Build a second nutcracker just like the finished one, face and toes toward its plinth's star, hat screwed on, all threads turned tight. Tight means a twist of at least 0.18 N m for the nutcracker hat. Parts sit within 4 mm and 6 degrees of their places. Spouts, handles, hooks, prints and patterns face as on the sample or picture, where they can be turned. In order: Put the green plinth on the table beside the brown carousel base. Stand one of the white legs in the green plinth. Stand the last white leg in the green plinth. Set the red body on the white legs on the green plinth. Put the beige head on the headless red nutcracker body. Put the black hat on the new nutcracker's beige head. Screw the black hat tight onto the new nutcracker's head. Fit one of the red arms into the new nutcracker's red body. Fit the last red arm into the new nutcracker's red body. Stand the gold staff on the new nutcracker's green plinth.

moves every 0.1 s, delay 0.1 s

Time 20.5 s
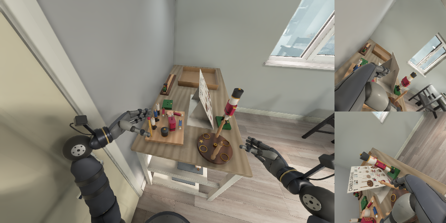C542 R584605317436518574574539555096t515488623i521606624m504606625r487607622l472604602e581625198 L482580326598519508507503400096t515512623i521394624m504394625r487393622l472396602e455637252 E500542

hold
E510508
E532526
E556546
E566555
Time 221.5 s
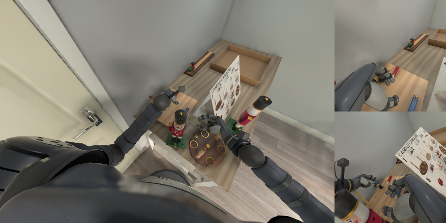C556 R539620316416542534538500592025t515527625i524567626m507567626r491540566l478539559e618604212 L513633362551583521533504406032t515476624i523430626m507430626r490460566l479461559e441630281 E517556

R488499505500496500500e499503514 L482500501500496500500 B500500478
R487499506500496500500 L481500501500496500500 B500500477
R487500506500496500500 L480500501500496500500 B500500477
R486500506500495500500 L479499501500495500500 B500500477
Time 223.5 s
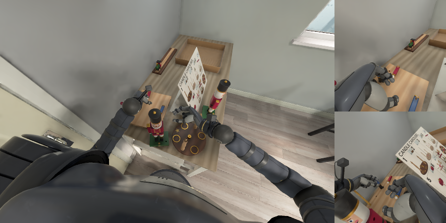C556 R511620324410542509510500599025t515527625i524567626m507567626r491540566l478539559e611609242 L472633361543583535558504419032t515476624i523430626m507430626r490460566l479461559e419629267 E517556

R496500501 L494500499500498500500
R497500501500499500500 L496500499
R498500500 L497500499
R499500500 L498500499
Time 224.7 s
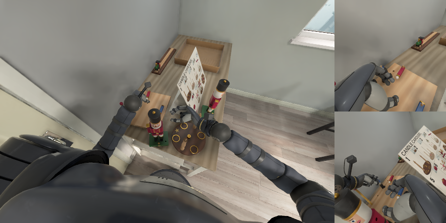C556 R508620325410542507507500600025t515527625i524567626m507567626r491540566l478539559e610609245 L467636367537586536569500427032t515476624i523430626m507430626r490460566l479461559e425630271 E517556

L500510529492484504500
L500510528492484505500e528492535
L499511527492484506500e526489535
L498511526493484507500e526487533
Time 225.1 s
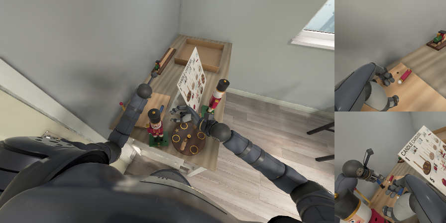C556 R508620325409542507507500600025t515527625i524567626m507567626r491540566l478539559e610609245 L467641379524592532584496446032t515476624i523430626m507430626r490460566l479461559e438628286 E517556

L499512525494485507500e526485531
L499513524494485508500e525483530
L498514522494485509500
L497514521495486509500
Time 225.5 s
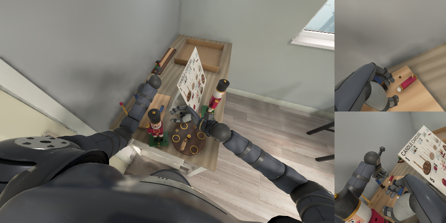C556 R508620325410542507507500600025t515527625i524567626m507567626r491540566l478539559e610609245 L466647390507596526595502468032t515476624i523430626m507430626r490460566l479461559e450622300 E517556

L496515518496487509500
L497516512497491507500
L498516507499495504500
L498510503
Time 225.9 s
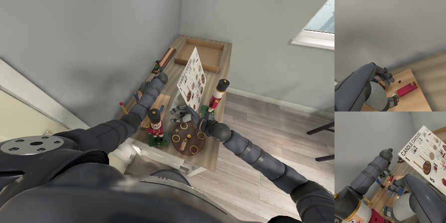C556 R508620325409542507507500600025t515527625i524567626m507567626r491540566l478539559e610609245 L464652397492598520598511484032t515476624i523430626m507430626r490460566l479461559e459613311 E517556

hold
L499500500500500500500
hold
hold
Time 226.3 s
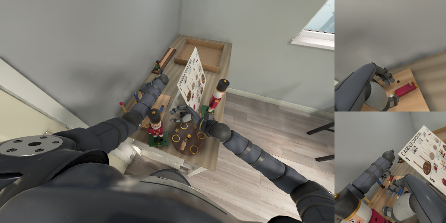C556 R508620325409542506507500600025t515527625i524567626m507567626r491540566l478539559e610609245 L463656399489598519598514487032t515476624i523430626m507430626r490460566l479461559e460611312 E517556

L499507502
L498514503
L499515503
L499514503
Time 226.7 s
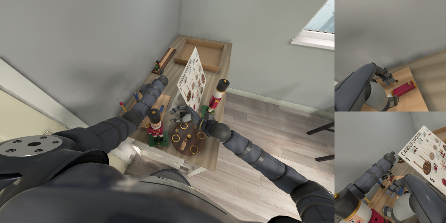C556 R508620325409542507507500600025t515527625i524567626m507567626r491540566l478539559e610609245 L463660400489598519598514487032t515476624i523430626m507430626r490460566l479461559e461611313 E517556

L499512502
L499511501t500496500i500506499m500505499
L499508501t500495500i500507499m500506499
L499506501500499500500t500495500i500506500m500506500
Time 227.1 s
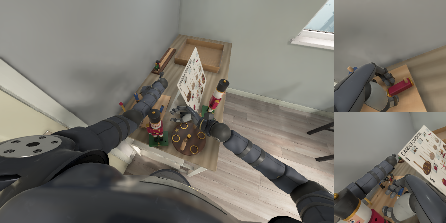C556 R508620325409542507507500600025t515527625i524567626m507567626r491540566l478539559e610609245 L462664401489598519598514487030t515476624i523431626m507431626r490460566l479461559e462609314 E517556

Lt500495500i500504500m500505500
Lt500496500i500505500m500505500
Lt500496500i500506500m500505500
Lt500497499i500502499m500501499
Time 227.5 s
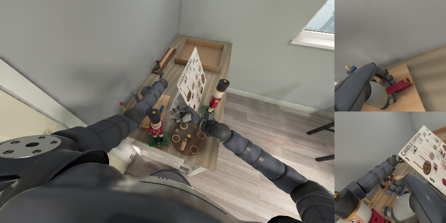C556 R508620325409542506507500600025t515527625i524567626m507567626r491540566l478539559e610609245 L462666401489598519598514488017t515471625i524438626m507438626r490460566l479461559e463609314 E517556

Lt501490497i499503498m499503498r500500498l500499499
Lt501483495i499506498m499506497r500500497l501500497
Lt502482494i499508497m499508497l501499497
Li499509497r500500497
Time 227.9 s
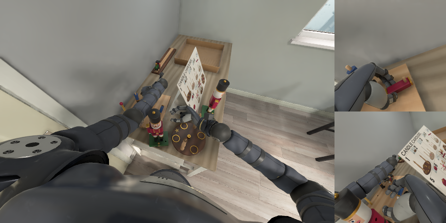C556 R508620325409542506507500600025t515527625i524567626m507567626r491540566l478539559e610609245 L462666401489598519598514488015t515469624i524438626m506438625r490460564l479461557e463609314 E517556

Lm500509497r500500497l501500498
Ll500500498e495499502
Lr500500497l500500498e491498504
L500500501e490496504
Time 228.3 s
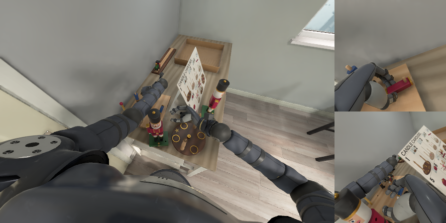C556 R508620325409542506507500600025t515527625i524567626m507567626r491540566l478539559e610609245 L462666401489598519598514488015t515469624i524439625m507439625r490460561l479460555e462608315 E517556

Lt501483495r500499497l500499498e493496504
L500500500
hold
Lr499499498l500499498
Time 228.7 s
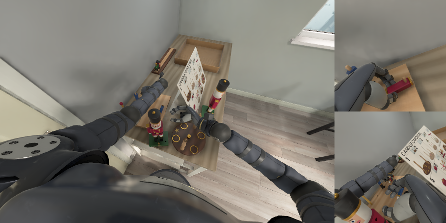C556 R508620325409542507507500600025t515527625i524567626m507567626r491540566l478539559e610609245 L462666401489598519598514488015t515469624i524439625m507439625r490459558l479459553e459607317 E517556

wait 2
Re497504497 Lr500498499
Re489514490
Re481521484
Re476524482
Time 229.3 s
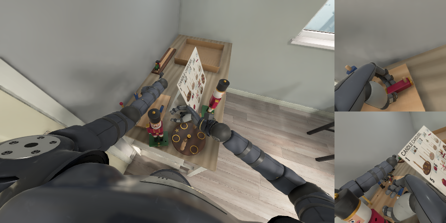C556 R508620325410542507507500600025t515527625i524567626m507567626r491540566l478539559e608612243 L462666401489598519598514488015t515469624i524439625m507439625r490457556l478459551e459607317 E517556

Re473524482
Re469525482
Re464524482
Re460522482
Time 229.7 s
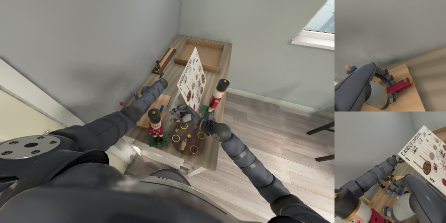C556 R508620325409542506507500600025t515527625i524567626m507567626r491540566l478539559e597622235 L462666401489598519598514488015t515469624i524439625m507439625r490457556l478459551e459607317 E517556

Re462518485
hold
hold
hold
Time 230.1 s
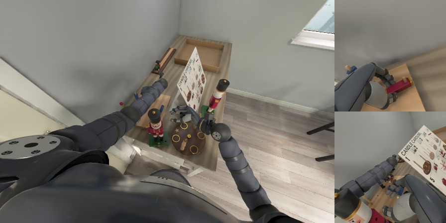C556 R508620325409542506507500600025t515527625i524567626m507567626r491540566l478539559e583630230 L462666401489598519598514488015t515469624i524439625m507439625r490457556l478459551e459607317 E517556

hold
hold
R499500501499500501500t500498500i500502500m500502500 L501489497500501498500
R499501503498501502500 L502478494500503495500
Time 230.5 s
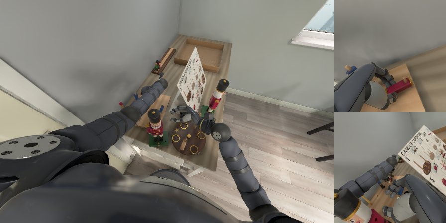C556 R508620325409542506507500600025t515527625i524567626m507567626r491540566l478539559e583629230 L462666401489598519598514488015t515469624i524439625m507439625r490457556l478459551e459607317 E517556

R499501505497501503500 L505475486500506491500
R498501506496502504500 L508478478500509487500
R498501507495502505500 L509481474500510484500
R497503507494502506500 L509483474501509483500e474518476
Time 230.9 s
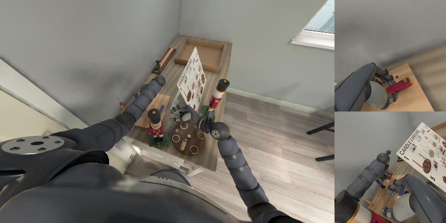C556 R507620327408538506509505599029t514525625i524569626m507569626r491540566l478539559e581630231 L465656395503598519598501479015t515469624i524439625m507439625r490457556l478459551e450615309 E517556

R497503507494502506500 L508484475502509483500
R497504507494502506500 L508486476502509483500
R496504507494502506500 L507487476503509483500
R496504507494502506500 L506488475503509483500
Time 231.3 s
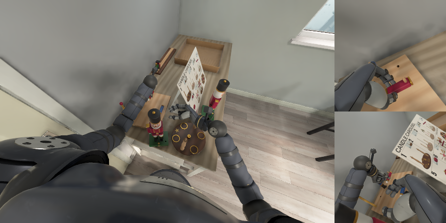C556 R506621330405530506511515598029t514525625i524569626m507569626r491540566l478539559e578631232 L470649384530593519591478466015t515469624i524439625m507439625r490457556l478459551e440623298 E517556

R496504506494502506500 L505489475504508484500
R496504506494502506500 L505491475505507484500
R496505506494501507500 L505493475505507483500
R496505507495501507500e498500505 L505494476506508483500
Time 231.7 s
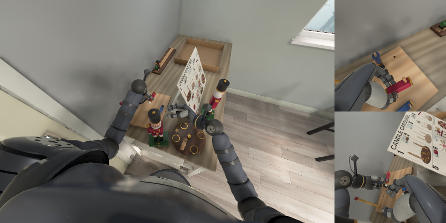C556 R504623333403522506512525596029t514525625i524569626m507569626r491540566l478539559e575631234 L473644373554582520578459453015t515469624i524439625m507439625r490457556l478459551e433628285 E517556

R495505507495501507500e501498506 L505494476507508484500
R495505507494501507500e502498506 L504495476507507484500
R495505507495501507500e502498507 L504496476508507484500
R496505508495501507500e502498508 L503497477509507485500
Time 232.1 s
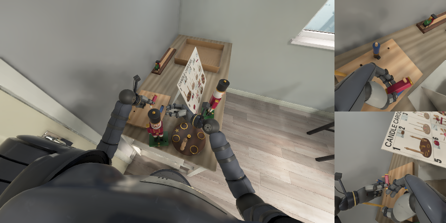C556 R502625336401511506509534594029t514525625i524569626m507569626r491540566l478539559e574631236 L476641362575564519560447441015t515469624i524439625m507439625r490457556l478459551e428631269 E517556

R496505508495500507500e502498509 L503497477509508485500
R496504509496500507500e502497511 L504497477510508485500
R495505510496499506500e503497512 L504497478510507486500
R496504510496499506500e503496513 L505497478511507486500
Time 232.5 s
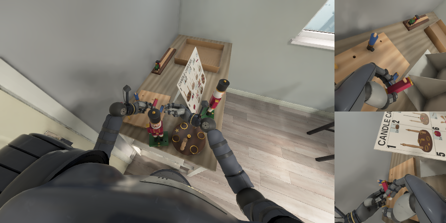C556 R500626340400501506506541591029t514525625i524569626m507569626r491540566l478539559e575630240 L478639352589542517540445427015t515469624i524439625m507439625r490457556l478459551e423631252 E517556

R495502509497499505500e502496511 L506496479511508487500
R494501506499499503500e501496510 L506495481510507488500
R493501503e502497508 L504496485508506490500
R493500501e503498506 L503497489506504493500
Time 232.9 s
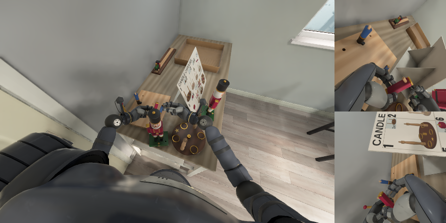C556 R498627343400494504501545589029t514525625i524569626m507569626r491540566l478539559e576628245 L480637344596524512523450416015t515469624i524439625m507439625r490457556l478459551e418627239 E517556

R496500500 L502498494504502497500
hold
hold
hold
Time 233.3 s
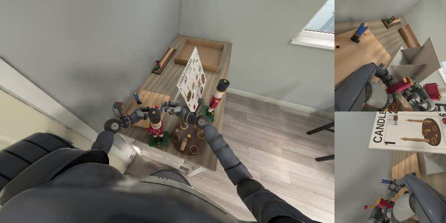C556 R496627344400494504501545589029t514525625i524569626m507569626r491540566l478539559e577628247 L481635340598515509515456412015t515469624i524439625m507439625r490457556l478459551e416626236 E517556

R498500501500498501500
R494499502500496502500
R488498501 Lt502483495m499509496
R484499500t501507500i500494500m500495500
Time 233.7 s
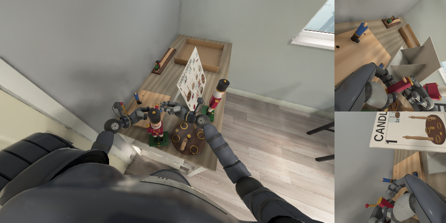C556 R494627344400492501498545589029t514525625i524569626m507569626r491540566l478539559e576628248 L481635340598515509515456412015t515469624i524439625m507439625r490457556l478459551e416626236 E517556

R484499500i500493500m500494500 L500500500
R488499500t500507500i500493500m500494500
R494499500501500500500t500506499i500493499m500494499
Rt500502499i500497499m500498499
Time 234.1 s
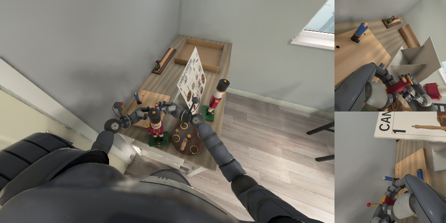C556 R488627344400492501497545589017t515531625i524563626m507563626r491540566l478539559e573628250 L481635340598515509515456412015t515469624i524439625m506439625r490457556l478459551e416626236 E517556

Rt501511497i499494498m499496498r500500499l501500499
Rt502520494i498491497m499492497r500500497l501500497
Rt503525491i498488496m499489496
Rr500500497l501500497
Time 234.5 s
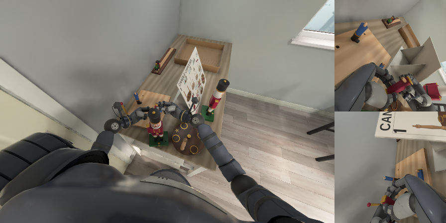C556 R488627344400492501497544590015t515532625i524562626m506562625r491540564l479539558e572628250 L481635340598515509515456412015t515469624i524440625m506439625r490457556l478459551e416626236 E517556

Ri498487495m500489495r500500497l501500498
Rt502523491l500500498
Rm499489495r499500497l500500498 Lt502487496i499506498m500506497
Lt501495499i500502500m500502499
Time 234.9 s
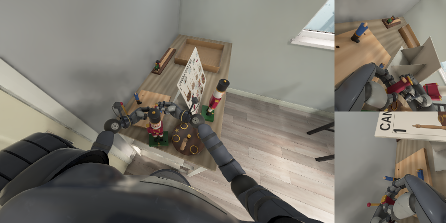C556 R488627344400492501497544590014t515532624i524561625m507562625r491540561l479539555e572628250 L481635340598515509515456412015t515469624i524440625m506439625r490457556l478459551e416626236 E517556

Rr500501497l500501498 Lt500501500i500499500m500499500
Lt500502500i500498500m500498500
Lt500503500i500497500m500497500
Rr499501499l500501499 Lt500504500i500496500m500496500
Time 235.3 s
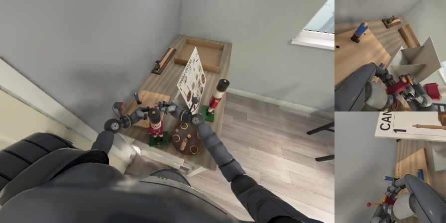C556 R488627344400492501497544590014t515532624i524561625m506562625r491541558l479540553e572628250 L481635340598515509515456412019t515471625i524438625m507437625r490457556l478459551e416626236 E517556

Lt500503500m500496500r500501501l500500501
Lt500501500r500502504l500501503
R501500499t503524491r500501499l500501499 L498500499i500499500r500501503
R507500497502501501500 L491498498i500499500r500502506l501502505
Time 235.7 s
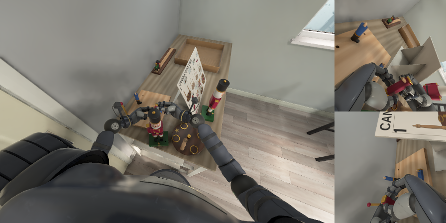C556 R488627344400492501497544590014t515532624i524561625m506562625r490541557l478541552e572628250 L481635340598515509515456412026t515474625i524434625m507433625r490458557l478459552e416626236 E517556

R513500494506501502500 L482496495r500501504l500500504
R517498488511502504500 L474494489501503502500r500500504l500500503
R519496483515503504500 L469494483503505505500t500502500i500497500m500497500r500500502l500500502
R522498480516504503500 L471494477507506507500r500500502
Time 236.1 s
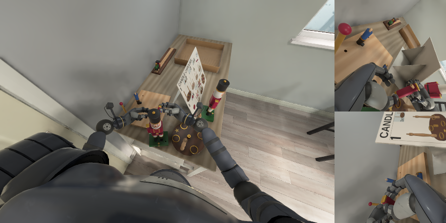C556 R493626341401488501497536593014t515532624i524561625m506562625r490542556l478542551e574629244 L474634337598517508514456411026t515474625i524433625m507433625r490459563l478460557e410622233 E517556

R523498479517504502500 L477495472510506508500t500502500r500500502l501500501
R526500477517503499500 L484495470512503506500r500500502l501500501
R526501476516501496500 L491494470514501504500
R523503475512499491500 L498494473515499502500
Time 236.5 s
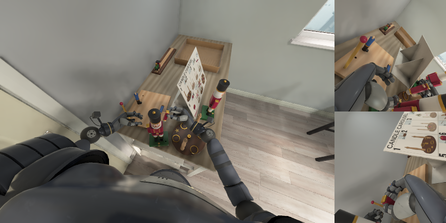C556 R505626331401487504502509600014t515532624i524561625m506562625r490542556l478542551e573633230 L463631324596527504512473405031t515476625i524430625m507430625r490459566l479460559e403613222 E517556

R517503476508497487500 L504496477515497501500l500501501
R510503478504495486500 L509497481514496501500e526492470
R501502481501494487500 L513498486512496500500e518492478
R493501487500496490500 L514499492507497500500e506493489
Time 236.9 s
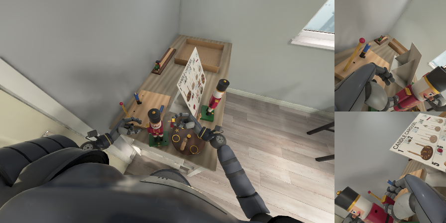C556 R510628321400506498498499600014t515532624i524561625m506562625r490542556l478542551e580631222 L465629315595527515517494402031t515476625i524430625m507430625r490459566l479461560e412608207 E517556

R488500493499498495500 L514500498503498500500e495496498
R491500497 L509500500e493498502
Le497499501
hold
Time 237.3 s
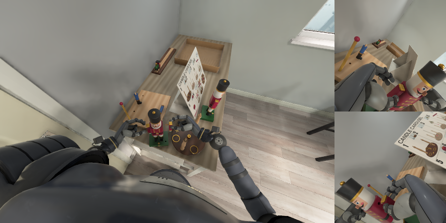C556 R507628317401513495495500600014t515532624i524561625m506562625r490542556l478542551e585629221 L470629314595526518519499402031t515476625i524430625m507430625r490459566l479461560e413606204 E517556

hold
R496500500499500501500 L504500501
R492501500498500502500 L508500501
R493501500 L511499501501500500500
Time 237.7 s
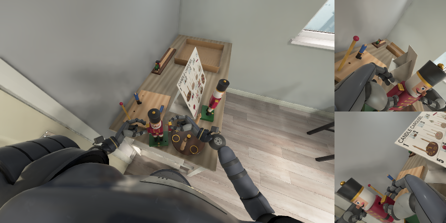C556 R506628318401511495495501600014t515532624i524561625m506562625r490542556l478542551e585629222 L471629314595526518519499402031t515476625i524430625m507430625r490459566l479461560e413606205 E517556

R495500499 L511499501
R495499499 L509500500
R494499499 L507500500t500497500i500503500m500504500
R494500500 L504500500t501494499i499502500m499503499l500500499
